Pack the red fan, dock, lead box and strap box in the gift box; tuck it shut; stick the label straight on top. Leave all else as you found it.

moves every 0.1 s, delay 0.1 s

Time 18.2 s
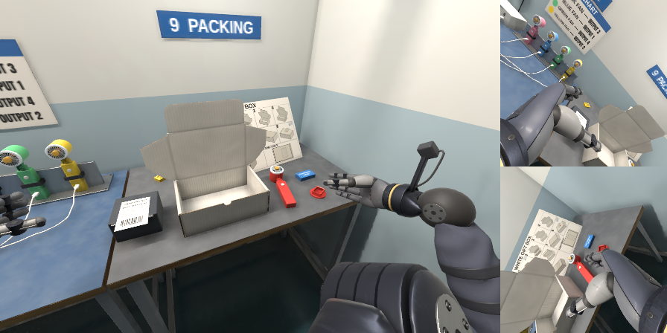C531 R551576361412517544547540579096t515488623i521606624m504606625r487607622l472604602e594613262 L405558313554513583584493447096t515512623i521394624m504394625r487393622l472396602e394613209 E453531

hold
E509504
E532514
E565529
E598544
E622555
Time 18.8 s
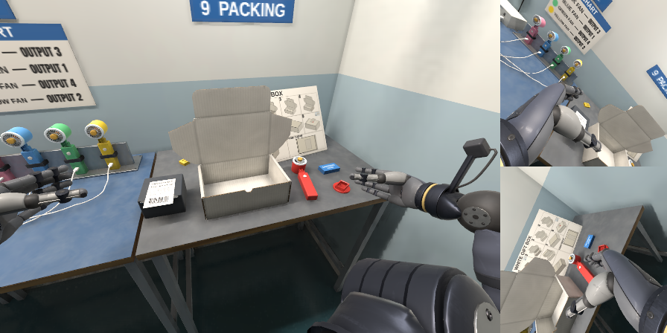C536 R572574351420517558559540570096t515488623i521606624m504606625r487607622l472604602e598612246 L420556328567513573574493433096t515512623i521394624m504394625r487393622l472396602e391611227 E463535

E634560
E632559
E615552
E586539
E551523
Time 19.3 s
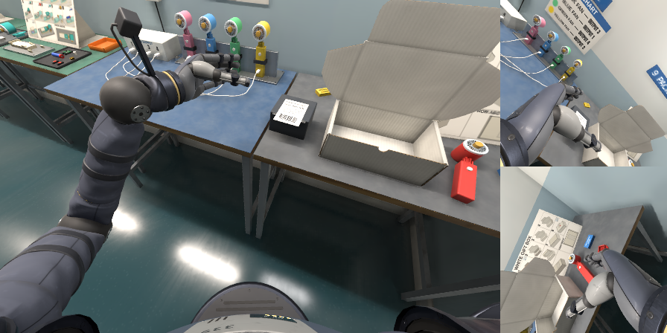C553 R630569281475517595590540517096t515488623i521606624m504606625r487607622l472604602e584607183 L498551358598513515516493402096t515512623i521394624m504394625r487393622l472396602e412606298 E502553

hold
hold
hold
hold
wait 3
R500498500 L500498500
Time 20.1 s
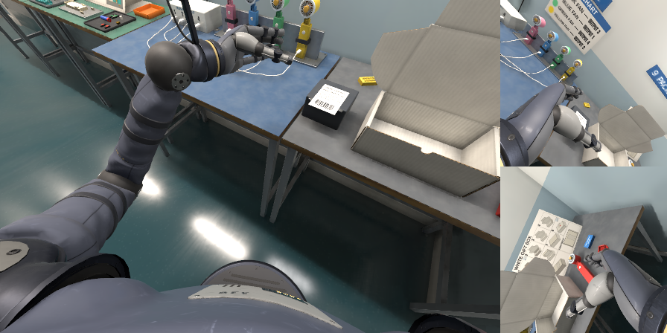C556 R635568265487517598591540505096t515488623i521606624m504606625r487607622l472604602e577606173 L513550358599513503503493400096t515512623i521394624m504394625r487393622l472396602e420605309 E509556

R500494500e500494500 L500494500e500494500
R500490500e499489500 L500490500e500489499
R500486500e498486500 L500486500e500486499
R500483500e499483500 L500483500e500483499
R500480500e500480500 L500480500e500480500
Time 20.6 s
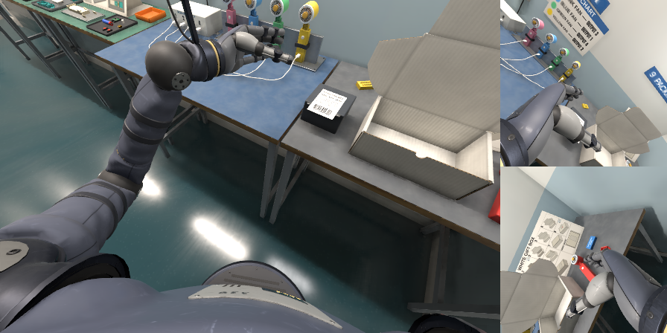C556 R635568265487517598591540505096t515488623i521606624m504606625r487607622l472604602e577607173 L513550358599513503503493400096t515512623i521394624m504394625r487393622l472396602e420606309 E509556

R500477500e502478500 L500477500e500478502
R500473500e505477499 L500473500e501476504
R500476500e502478499 L500476500e500478502
R500479500e500479500 L500479500e500479500
R500480499e499480500 L499480500e499480499
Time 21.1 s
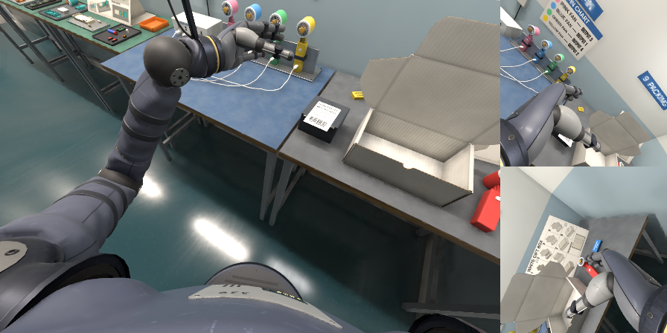C556 R635567265487517598591540505096t515488623i521606624m504606625r487607622l472604602e578606173 L513549358599513503503493400096t515512623i521394624m504394625r487393622l472396602e421605310 E509556

R500479499e500480500 L499480500e500480500
R500479500e501480500 L500480499e500480500
R500480500e500480500 L500480499e500480500
R500482500e498481500 L500481500e500481499
R500480500e499480500 L500480500e500480500
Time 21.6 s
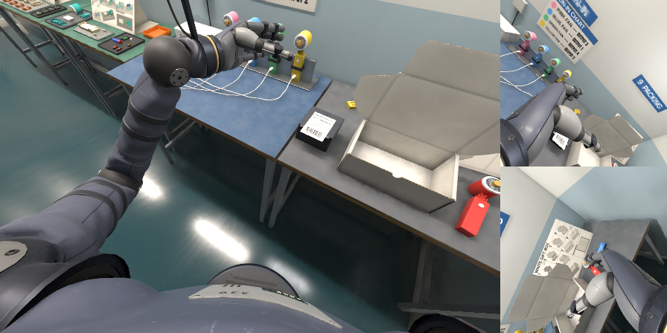C556 R635567265487517598591540505096t515488623i521606624m504606625r487607622l472604602e578606173 L513549358599513503503493400096t515512623i521394624m504394625r487393622l472396602e420605310 E509556

R500480500e500480500 L500480500e500480500
R500481500e499481500 L500481500e500481500
R500479500e500480500 L500480500e500480500
R499479500e500480500 L500479500e500479500
R499481500e499481500 L500480500e500480500
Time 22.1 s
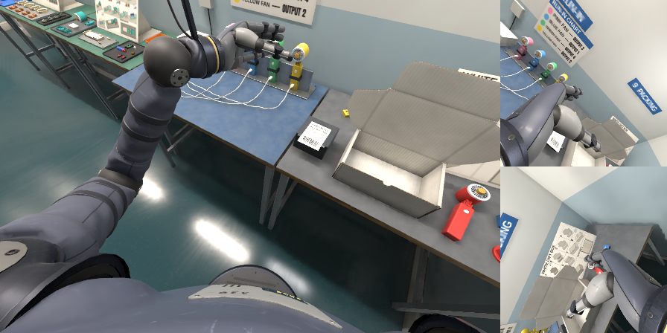C556 R635567265487517598591540505096t515488623i521606624m504606625r487607622l472604602e578606173 L513549358599513503503493400096t515512623i521394624m504394625r487393622l472396602e421605310 E509556

R500480500e500480500 L500480500e500480500
R500479500e500480500 L500480500e500480500
R500479500e501480500 L500479500e500480500
R500480500e500480500 L500480500e500480500
R500480500e500480500 L499480500e500480500
